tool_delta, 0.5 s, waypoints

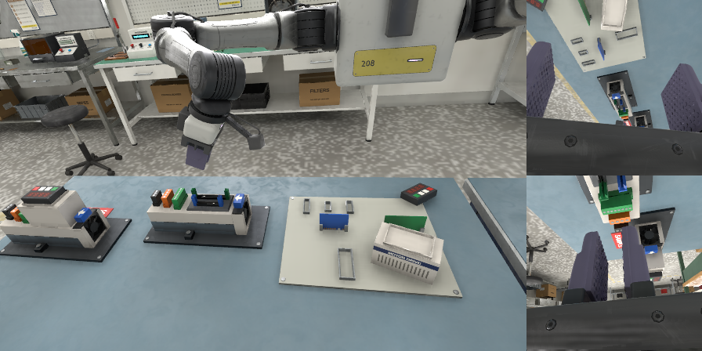R -163 289 483, -42 91 6, -15 0 -99, 16. L 314 103 316, -9 100 -1, -56 -6 -82, 94. Base. Camera 476, -6 58 81, 99 11 0

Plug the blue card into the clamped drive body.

R612502454500562500500 L500500500
